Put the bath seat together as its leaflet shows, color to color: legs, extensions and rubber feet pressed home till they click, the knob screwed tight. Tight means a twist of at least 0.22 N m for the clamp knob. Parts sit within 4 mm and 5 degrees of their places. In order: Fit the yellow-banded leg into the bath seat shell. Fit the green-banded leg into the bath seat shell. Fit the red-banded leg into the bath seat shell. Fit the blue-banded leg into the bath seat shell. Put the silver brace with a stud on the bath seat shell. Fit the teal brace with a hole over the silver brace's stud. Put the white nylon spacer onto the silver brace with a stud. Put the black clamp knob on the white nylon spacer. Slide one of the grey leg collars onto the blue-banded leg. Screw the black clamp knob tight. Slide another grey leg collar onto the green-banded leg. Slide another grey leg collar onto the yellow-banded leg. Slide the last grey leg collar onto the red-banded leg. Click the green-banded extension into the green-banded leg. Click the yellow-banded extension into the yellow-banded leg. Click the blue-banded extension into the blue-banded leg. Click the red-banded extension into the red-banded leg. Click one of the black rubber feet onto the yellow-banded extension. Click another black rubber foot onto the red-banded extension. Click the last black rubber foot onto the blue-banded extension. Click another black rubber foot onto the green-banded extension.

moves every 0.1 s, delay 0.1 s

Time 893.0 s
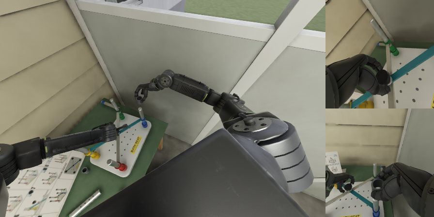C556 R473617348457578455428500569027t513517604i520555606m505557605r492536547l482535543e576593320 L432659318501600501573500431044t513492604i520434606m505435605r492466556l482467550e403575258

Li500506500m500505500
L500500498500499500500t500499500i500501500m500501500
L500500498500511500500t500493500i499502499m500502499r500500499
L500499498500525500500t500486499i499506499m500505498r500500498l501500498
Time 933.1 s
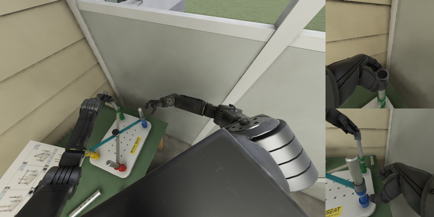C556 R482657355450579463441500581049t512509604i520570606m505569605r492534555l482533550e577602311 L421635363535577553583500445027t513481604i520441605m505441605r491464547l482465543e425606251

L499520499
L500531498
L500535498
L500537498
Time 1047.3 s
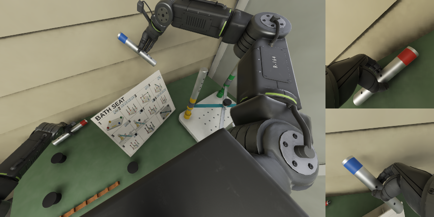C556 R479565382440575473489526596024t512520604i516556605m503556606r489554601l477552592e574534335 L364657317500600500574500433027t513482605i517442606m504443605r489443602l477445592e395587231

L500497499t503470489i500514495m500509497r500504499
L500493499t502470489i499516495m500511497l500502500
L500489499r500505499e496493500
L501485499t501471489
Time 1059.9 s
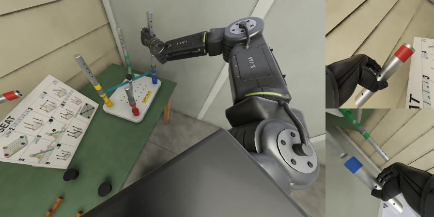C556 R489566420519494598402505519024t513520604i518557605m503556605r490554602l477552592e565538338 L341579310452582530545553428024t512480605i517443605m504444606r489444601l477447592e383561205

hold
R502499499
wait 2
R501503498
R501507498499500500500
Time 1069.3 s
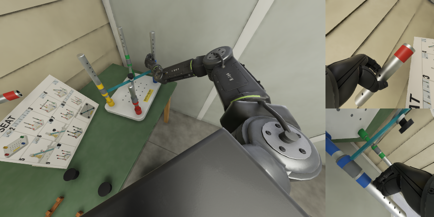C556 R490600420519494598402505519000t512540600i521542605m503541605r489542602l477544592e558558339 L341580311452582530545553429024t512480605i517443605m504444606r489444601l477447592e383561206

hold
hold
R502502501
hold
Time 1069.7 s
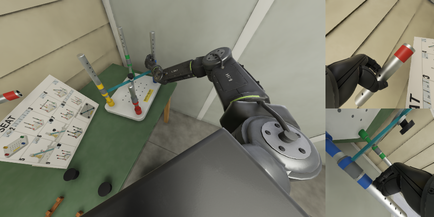C556 R489601420519494598402505519000t512540600i521541605m503541605r489542602l477544592e557558339 L341580311452582530546553429024t512480605i517443605m504444606r489444601l477447592e383561206

hold
R502499501
R502497501
hold
Ri499500500
Lt501471489i501515495m499509496r501504499
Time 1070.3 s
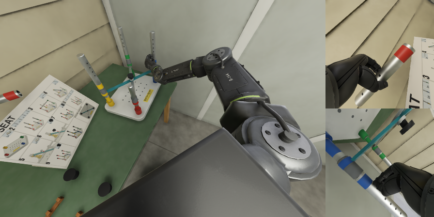C556 R489600419519495598402505519000t512540600i521542605m503541605r489542602l477544592e558558339 L341580310452582530545553428024t512480605i517443605m504444606r489444601l477447592e383561205

hold
hold
hold
R502502501
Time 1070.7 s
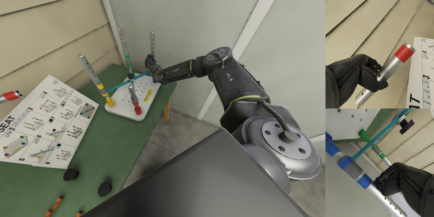C556 R489600419519495598402505519000t512540600i521542606m503541605r489542602l477544592e558558339 L341580310452582530545553428023t513480605i519444605m502444605r489444601l477447592e383561205

R502505501
R502508501
R502511501
R502512501e492505500
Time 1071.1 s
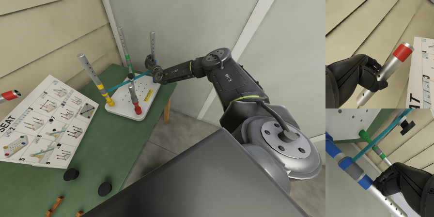C556 R489602420519494598402505519000t512540600i521542606m503541605r489542602l477544592e557559339 L341580310452582530545553429023t513480605i519444605m502444605r489444601l477447592e383561206

R502511501
R503508501
hold
hold
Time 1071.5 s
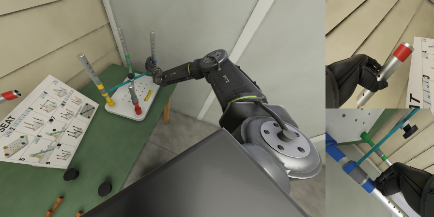C556 R489605420519494598402505519000t512540600i521542606m503541605r489542602l477544592e556560339 L341580311452582530545553429023t513480605i519444605m502444605r489444601l477447592e383561206

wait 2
R502503501
R502505501
R502505501i501500500
hold
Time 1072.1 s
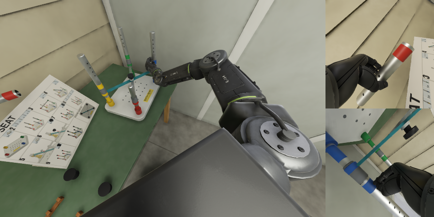C556 R489606420519494598402505519000t512540600i521542606m503541605r489542602l477544592e555561339 L341580311452582530545553429023t513480605i519444605m502444605r489444601l477447592e383561206

hold
hold
hold
R502503501
R502505501i499500500
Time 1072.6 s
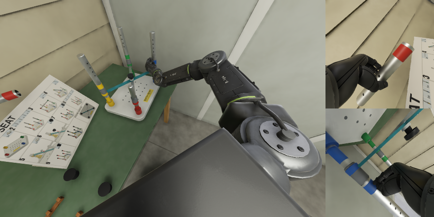C556 R489606420519494598402505519000t512540600i522542605m503541605r489542602l477544592e555561339 L341580311452582530545553429023t513480605i519444605m502444605r489444601l477447592e383561206

hold
R503503501
hold
hold
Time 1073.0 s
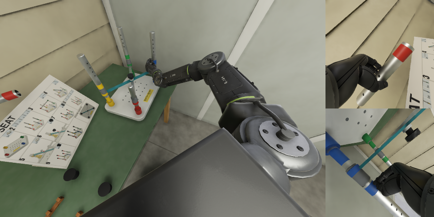C556 R489608420519494598402505519000t512540600i521542606m503541605r489542602l477544592e555562339 L341580310452582530546553429023t513480605i519444605m502444605r489444601l477447592e383561206

hold
R502498501
R502497501
hold
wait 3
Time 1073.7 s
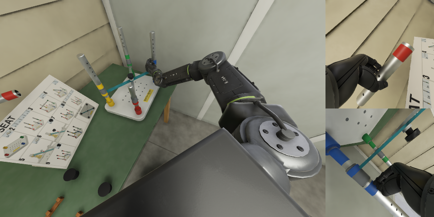C556 R489607419519495598402506519000t512540600i521542606m503541605r489542602l477544592e555562339 L341580310452582530545553428023t513480605i519444605m502444605r489444601l477447592e383561205

hold
Lt502471489i498515494m502509497
hold
hold
hold
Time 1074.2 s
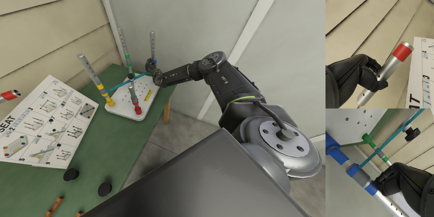C556 R489607419519495598402505519000t512540600i521542606m503541605r489542602l477544592e555562339 L341580310452582530545553428023t513480605i518444604m504444605r489444601l477447592e383561205

hold
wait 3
R501494497t495497501r500501500l500501500
R501490493500500501500t495489502i501506501m500508501r500508501l498507501
R501482493499500502500t494476503i501518503m500516502r500517501l498516502
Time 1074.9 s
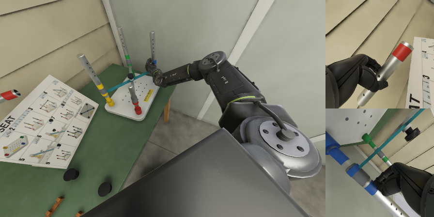C556 R490606419519495598402505519000t512540600i521543606m503542605r489544602l477546592e556561339 L341580310452582530545553428023t513480605i518444604m504444605r489444601l477447592e383561205

R500477494499500503500t495469502i502524503m500524502r500524500l500523500
R500473497498500503500t499477501i500523501m501516500r500518499
R501471499498500503500t502488500i499516499m500513499
R501471499498500503500i498509498r500504499l501505499e507484501
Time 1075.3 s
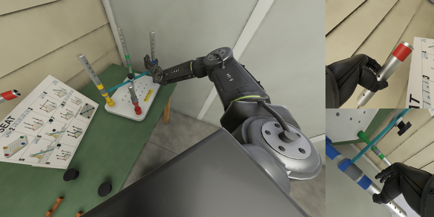C556 R489599418519497598402503519042t508510603i521566609m504564606r489567602l477568592e559557339 L341580310452582530545553428023t513480605i518444604m504444605r489444601l477447592e383561205

R502470499t502499500i498506498e508481500
R501471499499500503500t502500501
R501474499499500502500i499502498
R501481499499500502500t502501501i499499498
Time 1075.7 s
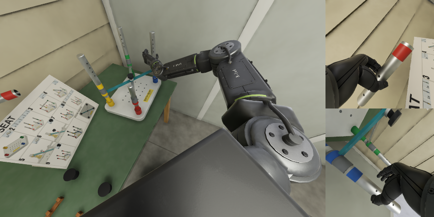C556 R489591418519499598402500519048t510509603i519571607m503568606r489568602l477570592e562552339 L341580310452582530545553428023t513480605i518444604m504444605r489444601l477447592e383561205

hold
Ri499498499
hold
hold
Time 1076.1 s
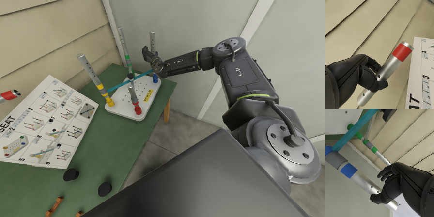C556 R489588418519500598402500519046t511510604i518568606m503568606r489568602l477570592e562550339 L341580310452582530545553428023t513480605i518444604m504444605r489444601l477447592e383561205

R502499506t501500501
R504500512
R504500516
R505500516
R504499515
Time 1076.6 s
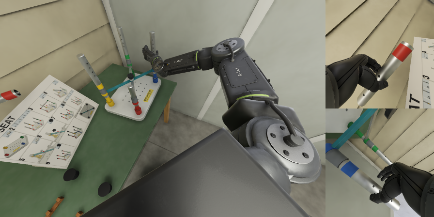C556 R490588421519500598402500519046t512510605i518568606m503568606r489568602l477570592e561551339 L341580310452582530545553428023t513480605i518444604m504444605r489444601l477447592e383561205

R504499512
R503499508
hold
hold
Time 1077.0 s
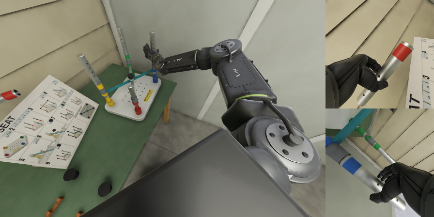C556 R491588425519500598402500519046t512510605i518568606m503568606r489568602l477570592e560552339 L341580310452582530545553428023t513480605i518444604m504444605r489444601l477447592e383561205

hold
hold
Rt501505500i500495500m500495500r500495500l500495500
hold
Ri500495500m500494500r500495500l500495500
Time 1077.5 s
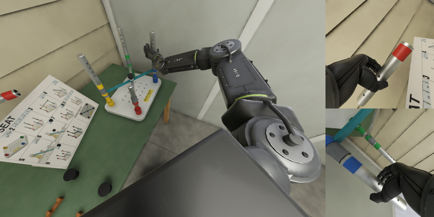C556 R491588425519500598402500519038t513514605i518564606m503564606r489564602l477566592e560552339 L341580310452582530545553428023t513480605i518444604m504444605r489444601l477447592e383561205

Rt500505500i500494500m500494500r500495500l500495500
Rt500505500i500494500m500494500r500495500l500495500 Li499515496m500508498r501504499
Rt500505500i500494500m500494500r500496500l500495500
Rt500505500i500494500m500494500r500496500l500495500
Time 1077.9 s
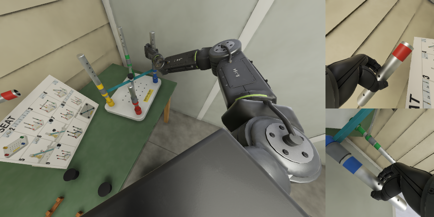C556 R491588425519500598402500519028t513518605i518559606m503558606r489559602l477561592e560552339 L341580310452582530545553428023t513479605i518443605m504443606r490444602l477447592e383561205

Rt500502499i500498499m500499499r500495500l500494500
Rt501513497i500494498m500497498r500493500l500494500
Rt502524492i499489496m501494497r501498500
Rt503531488i499485495m501492497r501496499
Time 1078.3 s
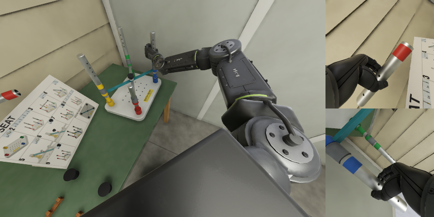C556 R491588425519500598402500519024t513520604i517557605m504557605r490557603l477555592e560552339 L341580310452582530545553428023t513479605i518443605m504443606r490444602l477447592e383561205

Rr501495498
Ri500485495m500492497
Rt502529489l500498500
Rr500495499
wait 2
R501502499t504536484i499481493m500490497r501494498l500497499
R501505499t504537483i499480493
R501508499
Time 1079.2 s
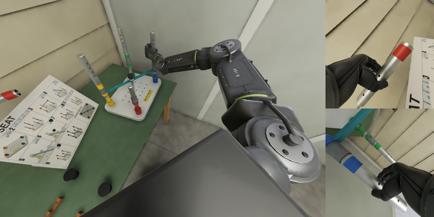C556 R491588425519499598402500519024t513520604i519556605m503557605r490557602l477554592e560552339 L341580310452582530545553428023t513479605i518443605m504443606r490444602l477447592e383561205

R501510499t504538482m501490496
R501512499499500500500
R501514499
Rt507538482r500494498l503497500
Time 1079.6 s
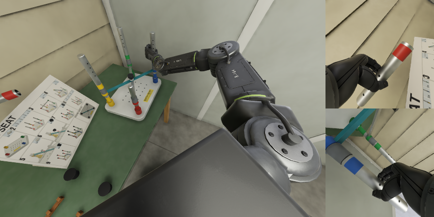C555 R491590426519499598402499519024t509520604i519556605m503557605r490557602l476555592e559554340 L341580311452582530545553429023t513479605i518443605m504443606r490444602l477447592e383561206

hold
Rt509538482i498480492m500489496r500494498l501498500
hold
hold
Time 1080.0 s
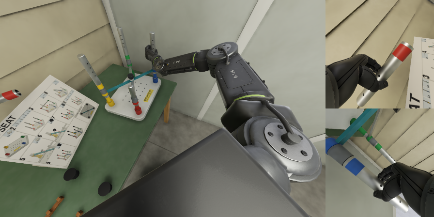C555 R491590426519499598402499519024t506520604i518556605m502557605r489558602l475555592e559554340 L341580311452582530545553429023t513479605i518443605m504443606r490444602l477447592e383561206

hold
hold
R501510499
R501512499
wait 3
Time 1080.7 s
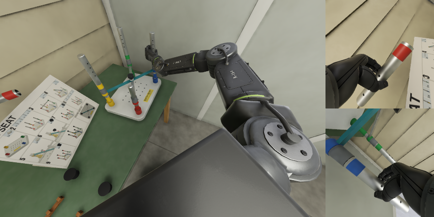C555 R491591426519499598402499519024t505520604i517556605m502557605r489558602l475556592e559555340 L341580311452582530545553429023t513479605i518443605m504443606r490444602l477447592e383561207

hold
hold
R501506498
R501502498
R501498498e502495500
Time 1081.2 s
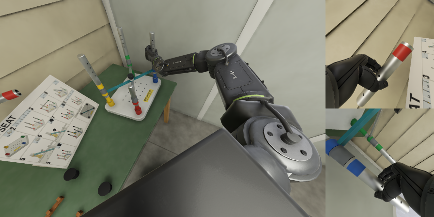C555 R491591426519499598402499519024t505520604i517556605m502557605r489558602l475556592e559555340 L341580311452582530545553429023t513479605i518443605m504443606r490444602l477447592e383561206

R501496498e501492500
R501496498
hold
R501497498t509538482r501495499l500497499
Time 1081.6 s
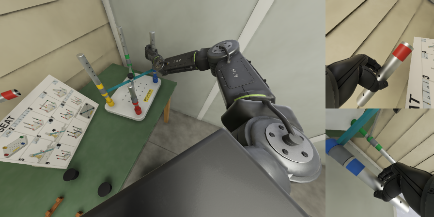C556 R491590425519500598402500519024t507520604i518556605m503557605r489557602l476555592e559552339 L341579310452582530545553428023t513479605i518443605m504443606r490444602l477447592e383561205

hold
Li499516494m500509497
hold
hold
Rt504521494i499489497m500494498r500497499l500499500
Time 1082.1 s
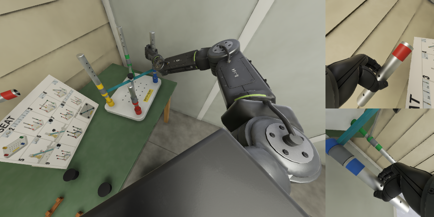C556 R491590425519500598402500519024t507520604i518556605m503557605r490557602l477555591e560552339 L341579310452582530545553428023t513480605i518444605m504444606r490444602l477447592e383561205

Rt499500500i500499500m500499500r500499500l499500500
Rt500499500i500501500m500501500r500501500l500501500
Rt500499500i500502500m500502500r500502500l500502500
Rt500499500i500502500m500502500r500503500l500503500
Rt500498500i500502500m500503500r500503500l500503500
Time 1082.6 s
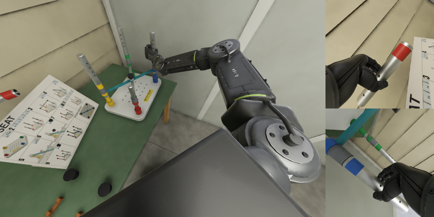C556 R491590425519500598402500519029t507518604i518559606m503559606r490559602l477557592e560552339 L341579310452582530545553428023t513480605i518444605m504444606r490444602l477447592e383561205

Rt502493500i500508500m500508500r500508500l500510500
Rt504489500i500513500m500512500r500512500l500515500
Rt504491500i499510500l500511500
Rt503495500r500505500
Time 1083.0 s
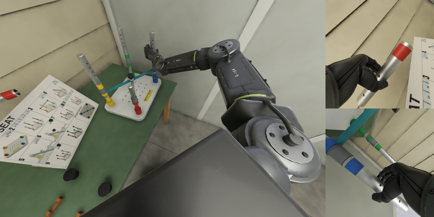C556 R491590425519500598402500519046t509510604i518569606m503568606r490569603l477569592e560552339 L341579310452582530545553428023t513480605i518444605m504444606r490444602l477447592e383561205

Rt502499500l500502500
hold
R500499494 L504494500500501502500
R498499484 L509486501500504506500
R496498473 L520478504500507511500
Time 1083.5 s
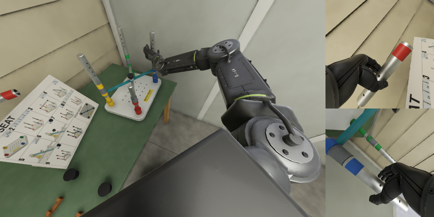C556 R491590424519500598402500519052t512507604i517571606m503572606r490572602l477573592e560552339 L341579310451582530545553428023t513480605i518444605m504444606r490444602l477447592e383561205

R494495464 L535473508500510516500
R495490463 L548473512500513519500
R495484468 L557475515500514521500
R497484477 L562478517500515522500
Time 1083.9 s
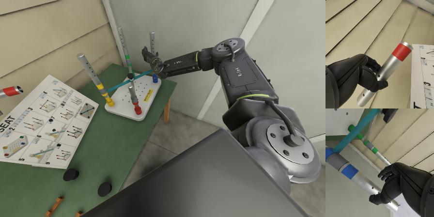C556 R489588415519500598402500519052t512507604i517571606m503572606r490572602l477573592e564550339 L351571313442573536528559424023t513480605i518444605m504444606r490444602l477447592e383560204

L566481518500515522500
L568483518500515522500e500505516
L570485519499515522500e500505521
L570486519500515522500e501506525
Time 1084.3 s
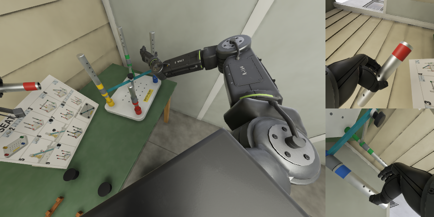C556 R488585410519500598402500519052t512507604i517571606m503572606r490572602l477573592e565549339 L370565319433558545501562422023t513480605i518444605m504444606r490444602l477447592e383562209

L571487519500515522500e502508529
L571489519500515522500e503509531
L572491519500515522500e505509535
L572492519500515522500
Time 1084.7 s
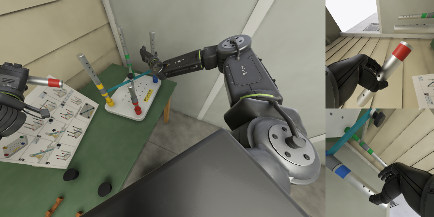C556 R488585410519500598402500519052t512507604i517571606m503572606r490572602l477573592e565548339 L392561326429542556474559423023t513480605i518444605m504444606r490444602l477447592e383565218

L572493519500515522500
L571494519500515522500
L570495519500515522500e511504542
L570496519500515522500e513501543
